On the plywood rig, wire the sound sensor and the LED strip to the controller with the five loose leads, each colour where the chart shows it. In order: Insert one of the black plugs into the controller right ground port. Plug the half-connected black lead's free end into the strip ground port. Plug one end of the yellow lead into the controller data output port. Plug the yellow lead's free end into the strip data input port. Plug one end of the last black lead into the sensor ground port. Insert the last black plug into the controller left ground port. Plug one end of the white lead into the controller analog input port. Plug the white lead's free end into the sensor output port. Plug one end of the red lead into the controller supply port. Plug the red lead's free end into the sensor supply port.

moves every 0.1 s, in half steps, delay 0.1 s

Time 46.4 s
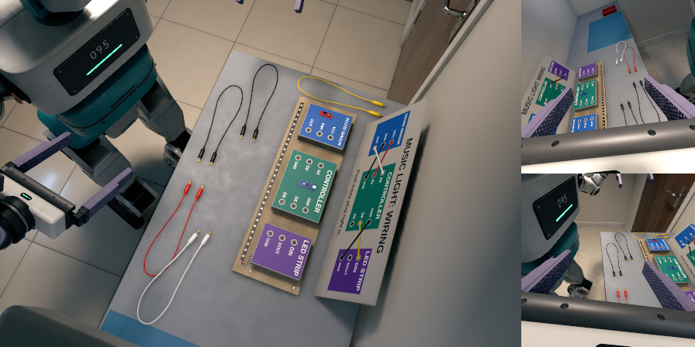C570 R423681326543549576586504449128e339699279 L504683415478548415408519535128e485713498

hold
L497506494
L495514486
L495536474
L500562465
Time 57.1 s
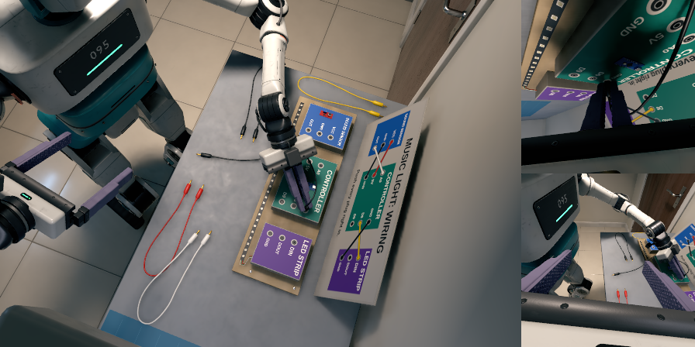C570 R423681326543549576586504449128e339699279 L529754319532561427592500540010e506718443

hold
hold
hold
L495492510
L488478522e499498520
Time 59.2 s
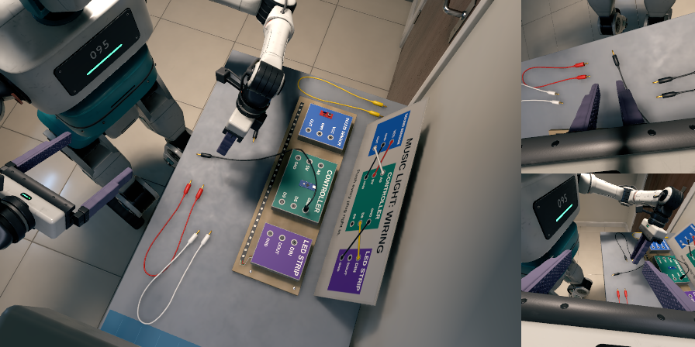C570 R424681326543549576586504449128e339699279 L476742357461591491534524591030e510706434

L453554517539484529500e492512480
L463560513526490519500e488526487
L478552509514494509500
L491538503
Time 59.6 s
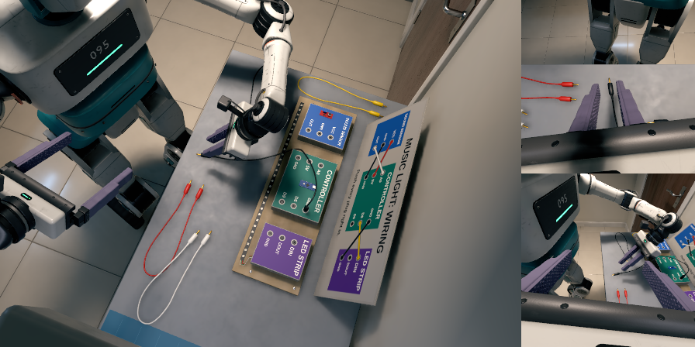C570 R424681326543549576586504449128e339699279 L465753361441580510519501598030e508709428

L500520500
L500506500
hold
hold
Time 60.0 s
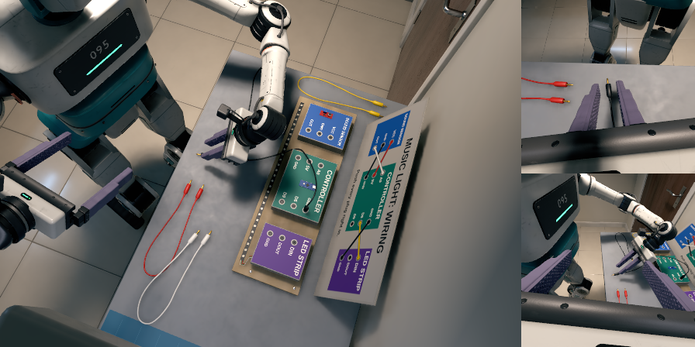C570 R424681326543549576586504449128e339699279 L464758361441580511518500598030e507712429

L500508500
L497518500
L496522501
L497520500
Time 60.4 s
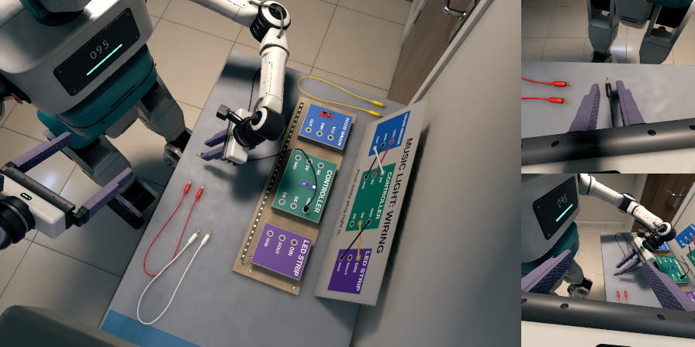C570 R423681326543549576586504449128e339699279 L464760361441580511518500598030e507713429

L497520500
L497522500
L497520500
L500516500
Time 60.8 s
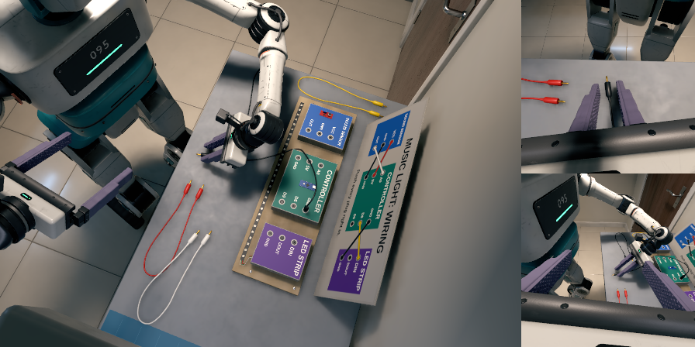C570 R423681326543549576586504449128e339699279 L463765361441580511518500598030e506715429

L500510500
hold
L500502500500500500470
hold
hold
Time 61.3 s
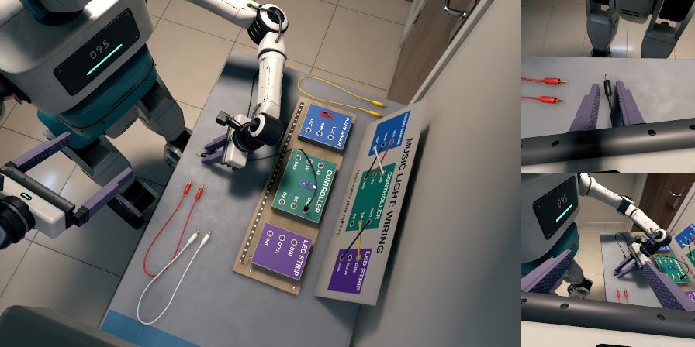C570 R423681326543549576586504449128e339699279 L463767362441580511518500598030e505716429

hold
hold
hold
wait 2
L500490500
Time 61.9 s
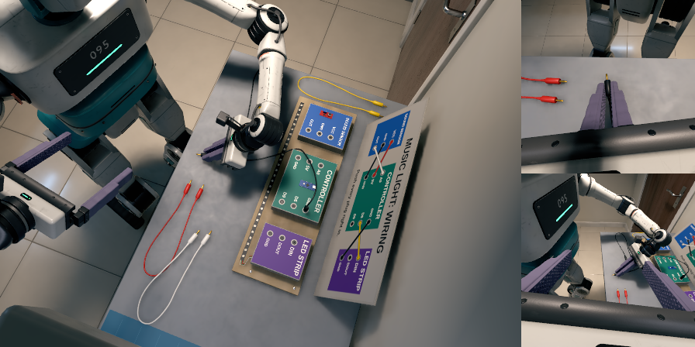C570 R423681326543549576586504449128e339699279 L463767361441580511518500598010e505716429

L501474499499500499500
L509450489489504494500
L518434478478510491500
L525432468467516485500
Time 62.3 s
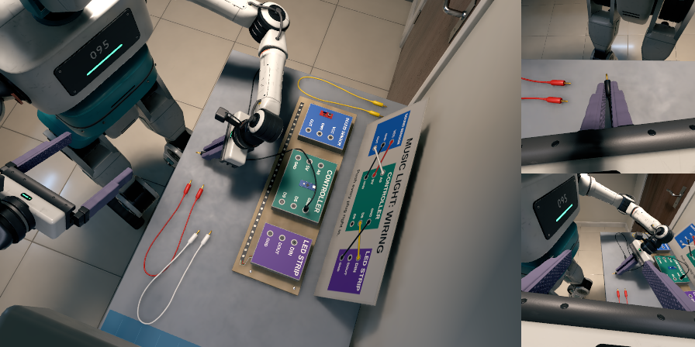C570 R424681326543549576586504449128e339699279 L464761360443581509519503598010e506713429

L529438461457522480500
L535442453453524476500
L541448447456524473500
L543454443457524472500
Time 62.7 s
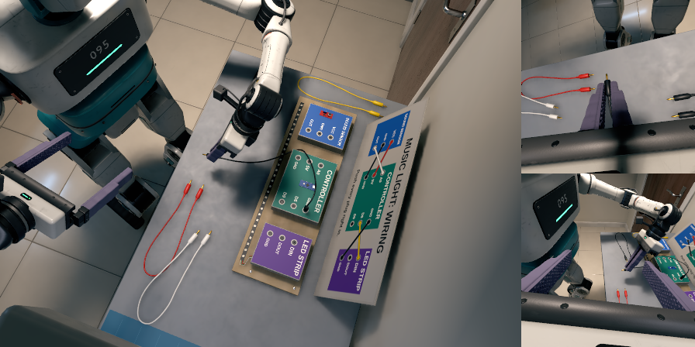C570 R423681326543549576586504449128e339699279 L470747352455589490536528589010e509706431

L544460439457524469500
L547466439459524468500
L549470438461524465500
L549478438463524464500
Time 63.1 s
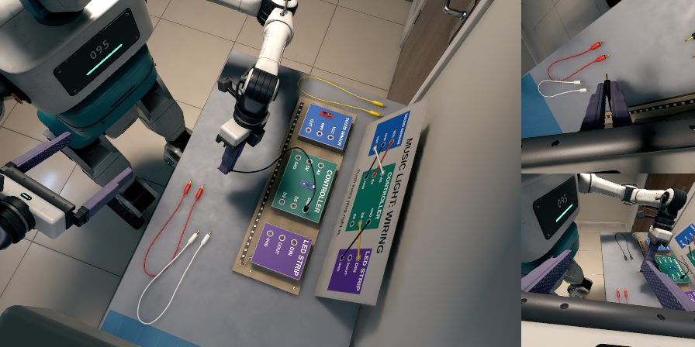C570 R423681326543549576586504449128e339699279 L480738338472590467560543568010e511702430

L547482439464524462500
L547488439466522461500
L546494441466522458500
L543502443466522455500
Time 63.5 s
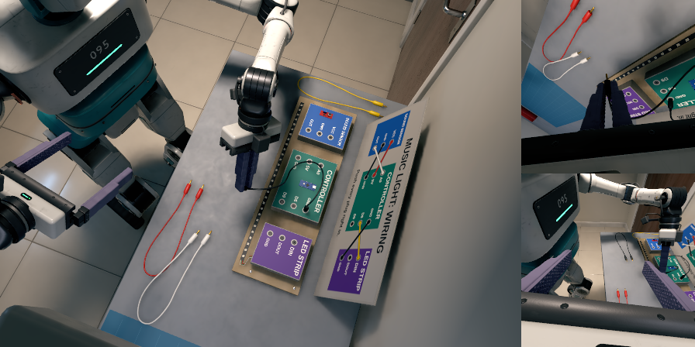C570 R423681326543549576586504449128e339699279 L491733325489584447582538543010e511702430

L540508449467520454500
L537516452470518454500
L534526454472516455500
L534544457480510467500
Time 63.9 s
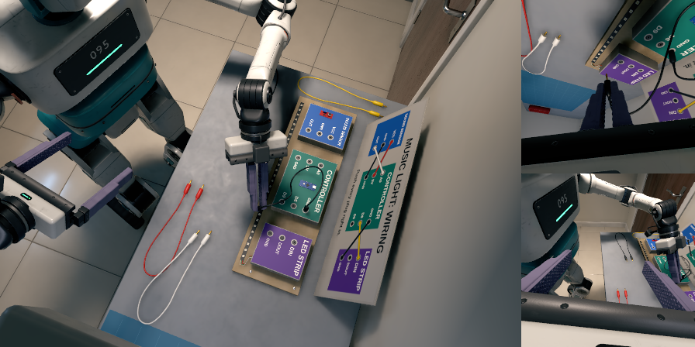C570 R423681326543549576586504449128e339699279 L499735313506570428597514521010e510706433

L531558463489504483500
L519552477
L509536492
L503518500500500500500
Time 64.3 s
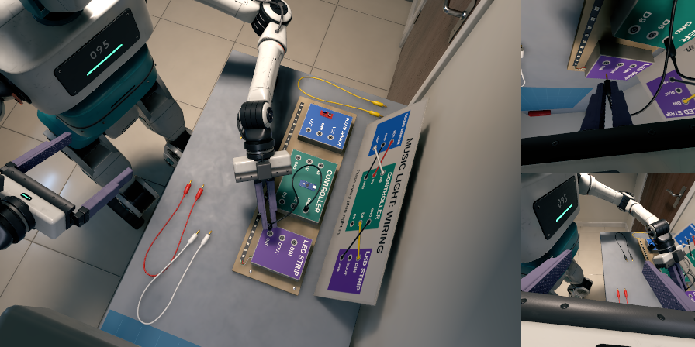C570 R424681326543549576586504449128e339699279 L505745305512560421599500515010e507712432

hold
hold
L500500500
hold
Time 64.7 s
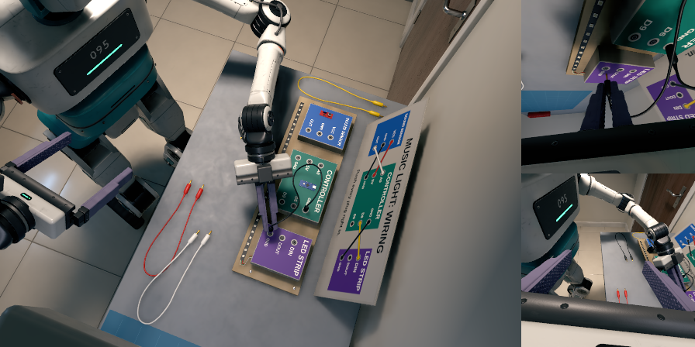C570 R423681326543549576586504449128e339699279 L506747305512560421599500515010e507713432

L499506499
L499514499
L500518500
L501516501
L500514500
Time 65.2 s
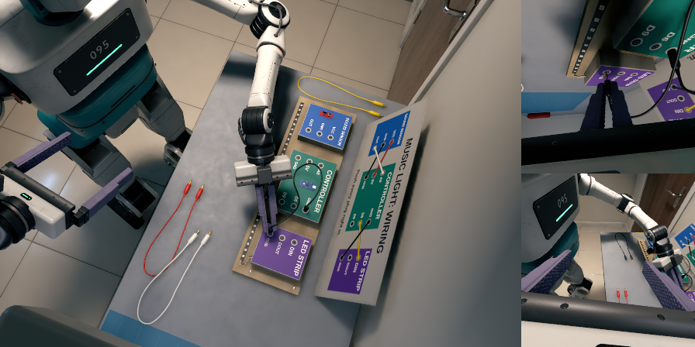C570 R423681326543549576586504449128e339699279 L506750304512560421599500515010e506714432

L500514500503500500500
L499510501
L499508501
hold
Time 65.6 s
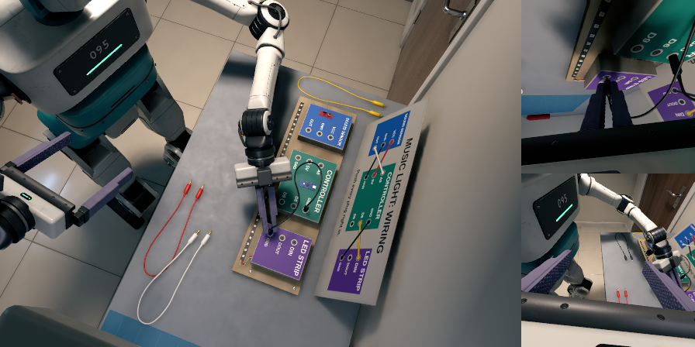C570 R423681326543549576586504449128e339699279 L506752304512560421599500515010e506715432

hold
L500518503504500502500
L498532504
L498538504507500502500
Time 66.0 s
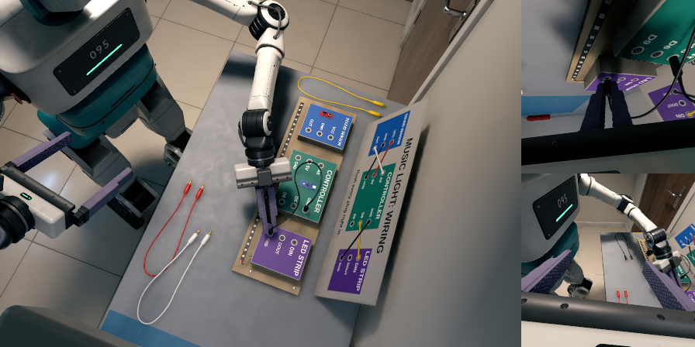C570 R423681326543549576586504449128e339699279 L506753304512560421599500515010e506715432

L497538506
hold
hold
L498524504508500503500
L500514503506500503500
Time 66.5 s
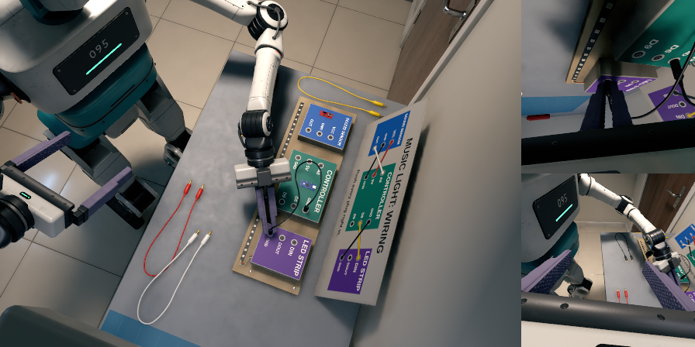C570 R423681326543549576586504449128e339699279 L506754304513559421599499515010e506716432

L500512503504500502500
hold
hold
L499504501503500500500
L500496500501500501500
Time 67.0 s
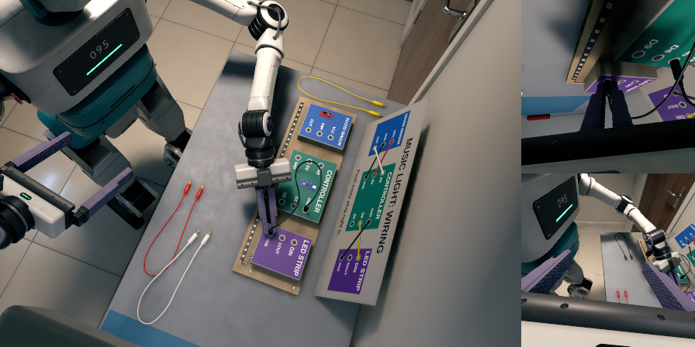C570 R423681326543549576586504449128e339699279 L506754304512560421599500515010e506716432

L500494500
L500494500500500500500
hold
hold
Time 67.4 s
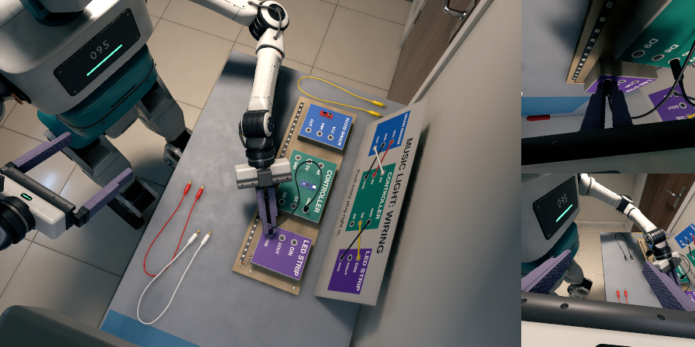C570 R424681326543549576586504449128e339699279 L506754304512561421599500515010e506716432

L500498500
L500500500499500499513
hold
hold
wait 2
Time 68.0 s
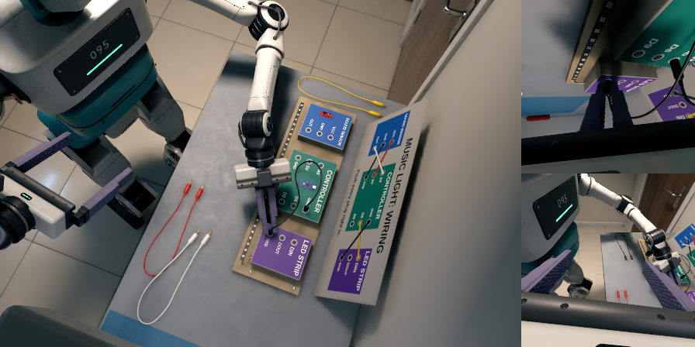C570 R424681326543549576586504449128e339699279 L506753304513560421599500515021e506716432

hold
hold
hold
L500492511
L501478524
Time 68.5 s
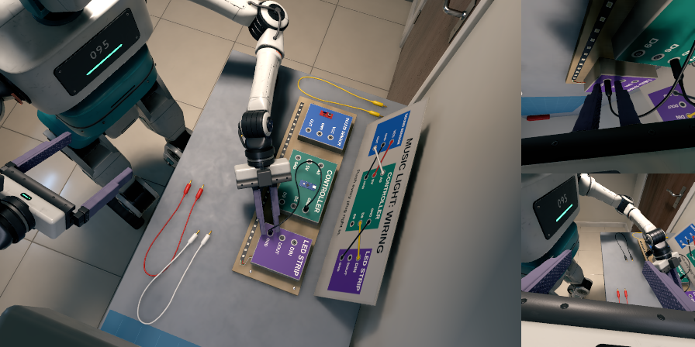C570 R423681326543549576586504449128e339699279 L506753304513560421599500515023e506716432

L508462547
L516452570501498501507
L534452589505490506500
L551456601511482509500
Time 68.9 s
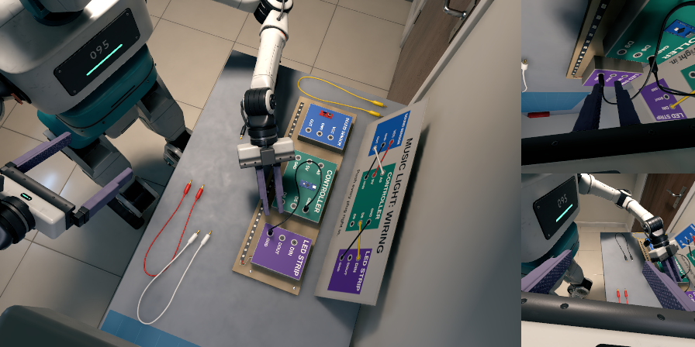C570 R424681326543549576586504449128e339699279 L509745317514561422598500517023e509712442

L563464602514474512500
L569474603515470513500
L576482601514470512500
L580486600514472509500
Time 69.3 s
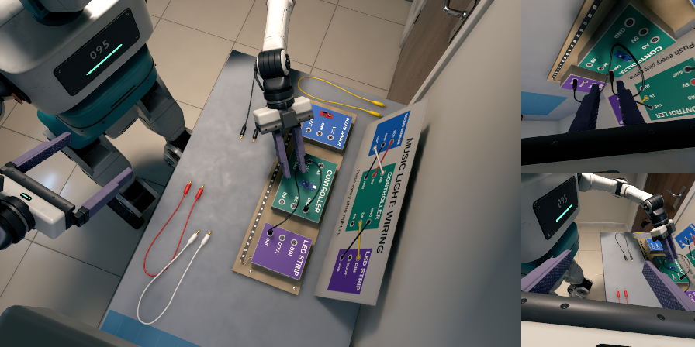C570 R423681326543549576586504449128e339699279 L523738339523570432593506537030e511703458

L583494597513470507500
L585498596510470507500
L586502595508470506500
L588506593510470505500
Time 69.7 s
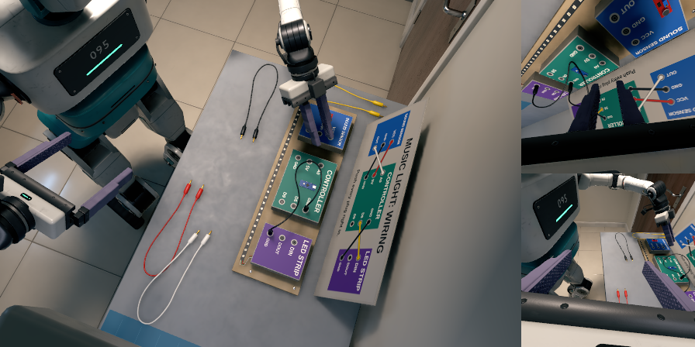C570 R423681326543549576586504449128e339699279 L542736361533576444582507557030e509697471

L589512592508468503500
L588516590507466502500
L588522590508466500500
L588528588507464499500
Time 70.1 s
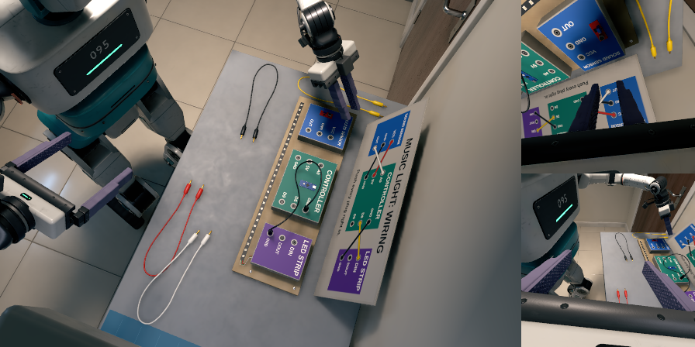C570 R423681326543549576586504449128e339699279 L562739381543580458565505576030e506694478

L587538583506460497500
L581546577504460496500
L567554563503470494500
L552560547502482496500
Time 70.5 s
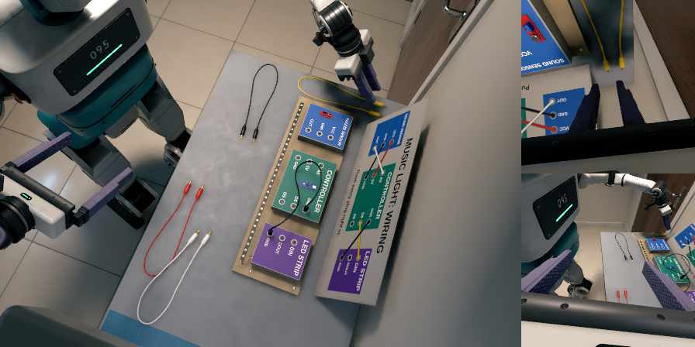C570 R423681326543549576586504449128e339699279 L581748399554581475541501591030e505695480

L530550526501490499500
L512534510
L503518503
hold
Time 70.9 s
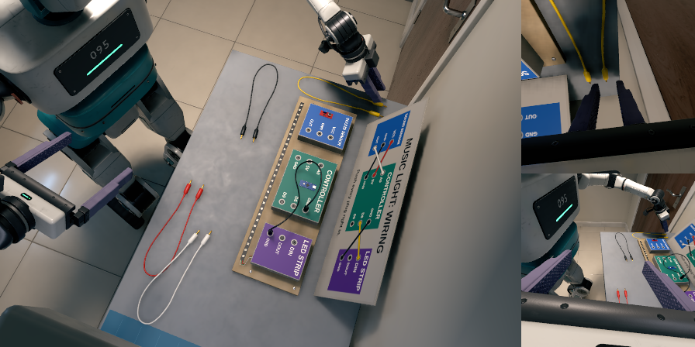C570 R423681326543549576586504449128e339699279 L587758404556580479535500594030e505698479

hold
hold
L500508497499502499500
L503518494499504499500
L504522496500504500500
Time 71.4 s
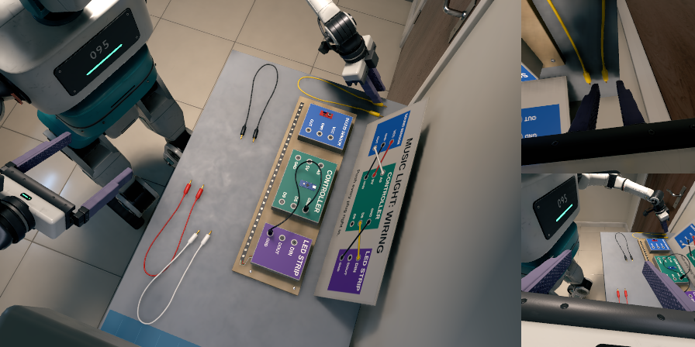C570 R423681326543549576586504449128e339699279 L587759403556580478536500593030e505698479

L503522494500504500500
L503522497500504500500
L501520499
L501518499
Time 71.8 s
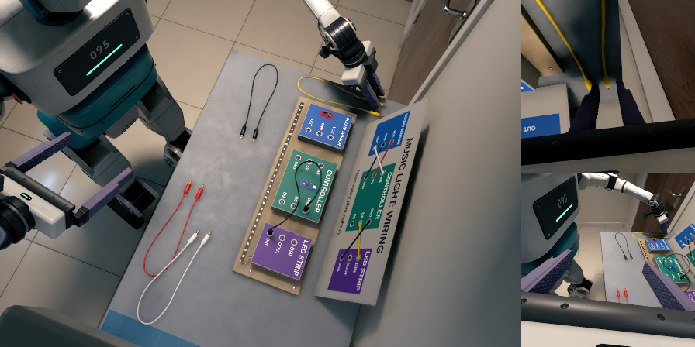C570 R423681326543549576586504449128e339699279 L588764402556580476539500592030e505700478

L501516499
L500512500
hold
hold
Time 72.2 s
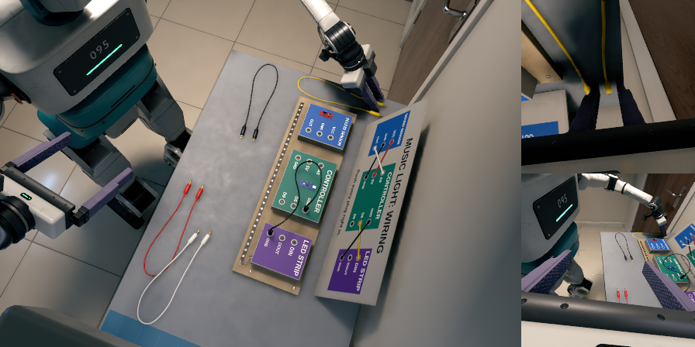C570 R423681326543549576586504449128e339699279 L588767402556580476539500592030e505701477

L499502501500500500470
hold
hold
hold
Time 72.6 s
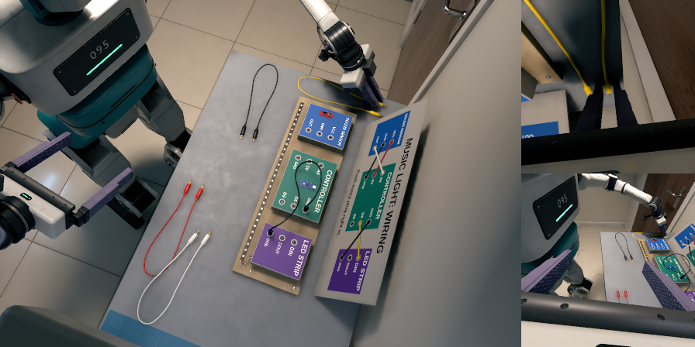C570 R423681326543549576586504449128e339699279 L588767402556579476539500592010e505701477

hold
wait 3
L491494503
L477482505
L453460506497498503500
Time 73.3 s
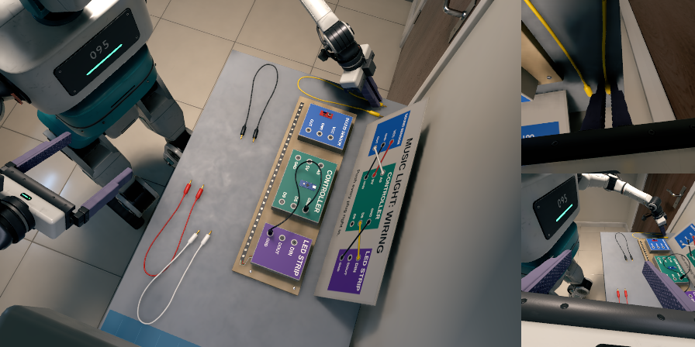C570 R424681326543549576586504449128e339699279 L587766403556579476539500592010e505701478

L432446504490492504500
L420442493477480511500
L419440481466468516500
L420444471461464520500
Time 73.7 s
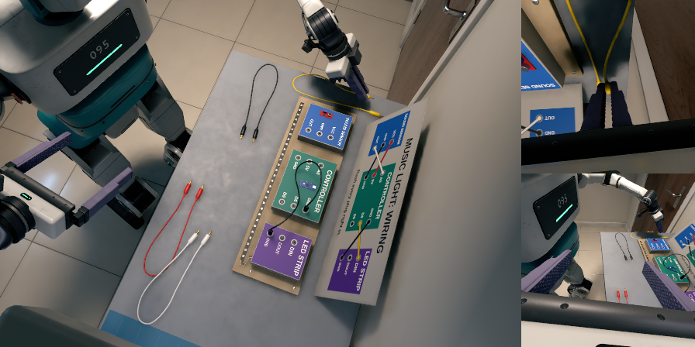C570 R423681326543549576586504449128e339699279 L573756403555579473532510594010e501695487

L422448461460462521500
L425450455460462524500
L428454450460462524500
L431456444460462524500
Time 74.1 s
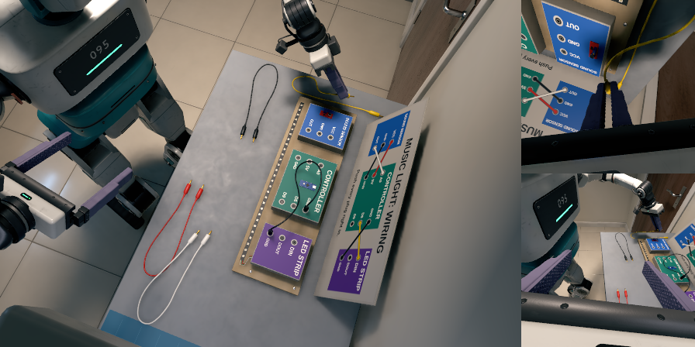C570 R423681326543549576586504449128e339699279 L556744395551579465500541591010e499692491

L434460439460462527500
L435464434461464529500
L438466432461464529500
L444470429461462529500e523522454
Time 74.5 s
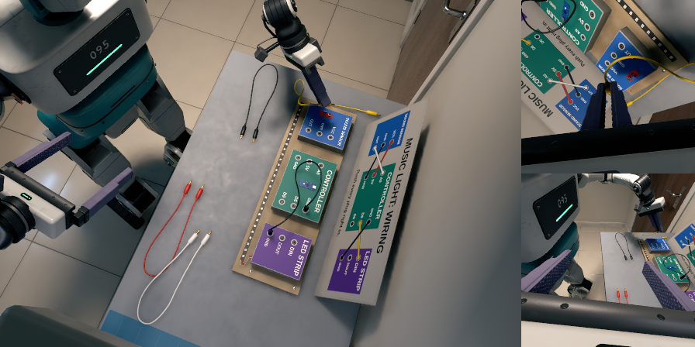C570 R423681326543549576586504449128e339699279 L541735382547577456465562571010e501694486

L448476428462464530500e523524448
L453482426464464531500e521532444
L457486425464464534500e519534438
L461490424464466534500
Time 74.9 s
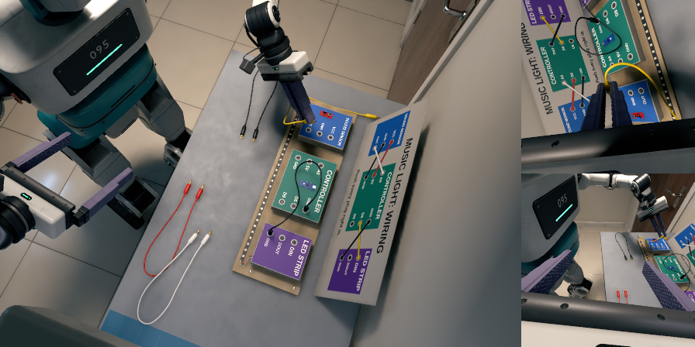C570 R423681326543549576586504449128e339699279 L529729367543573447435565538010e506700475

L465496425464466534500
L470504430464464537500
L474508431465466539500
L479514434463466540500
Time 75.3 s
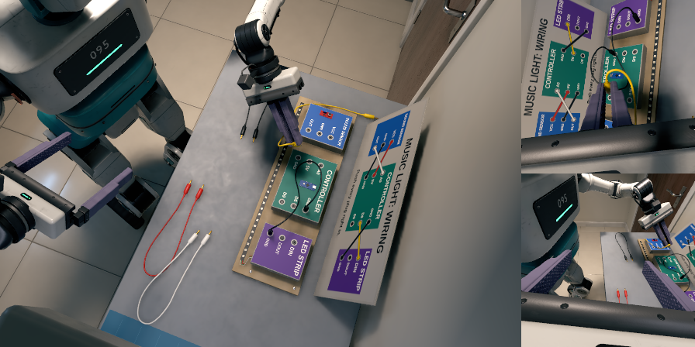C570 R423681326543549576586504449128e339699279 L521729350538569439413549501010e508709461

L482522437465466541500
L489530439466468540500
L492538439469472537500
L493554440479482528500
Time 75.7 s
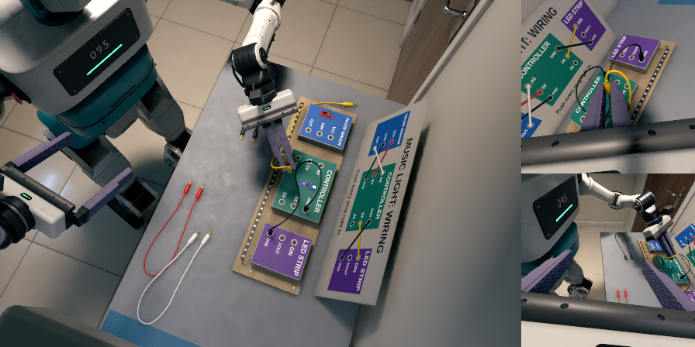C570 R423681326543549576586504449128e339699279 L517733336534563430406516469010e504720451

L495564447490492512500
L500556465
L506540483
L514520492500500500500
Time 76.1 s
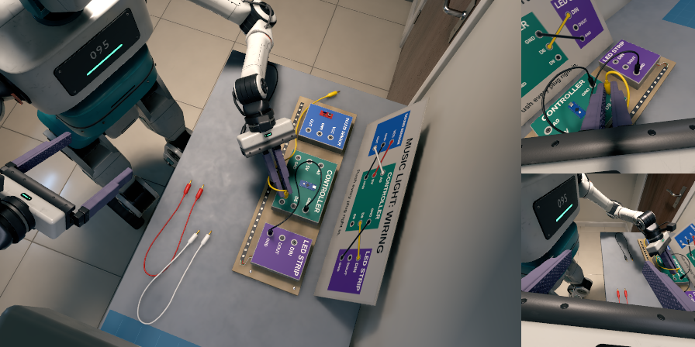C570 R424681326543549576586504449128e339699279 L516745325532561427408500460010e499729445

L523508492
L524500491
L519498493
L510498496
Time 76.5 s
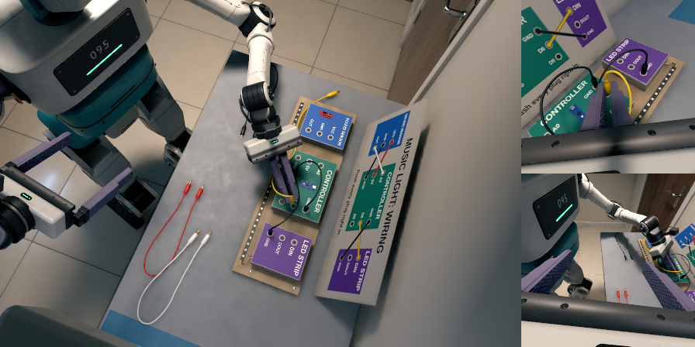C570 R424681326543549576586504449128e339699279 L520748323532561427408500460010e499729444

hold
hold
hold
L501504499
L501508499
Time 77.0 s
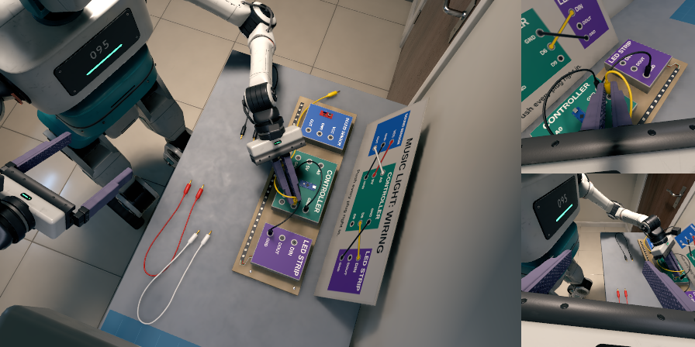C570 R423681326543549576586504449128e339699279 L521748322532561427408500460010e499729443

L501514499
L500516500
L499516501503500500500
L499516501
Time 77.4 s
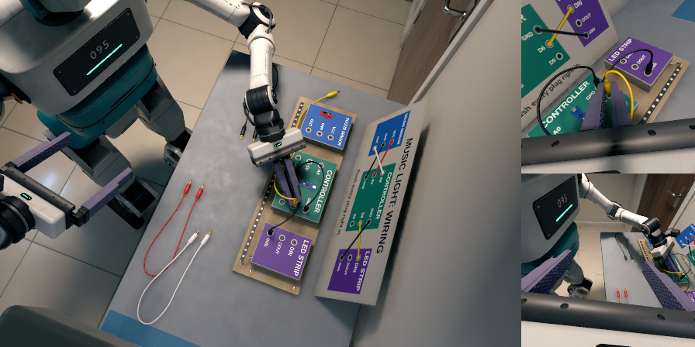C570 R423681326543549576586504449128e339699279 L521750322532560427408500460010e498730444

L501514501
hold
hold
L500526503504500502500
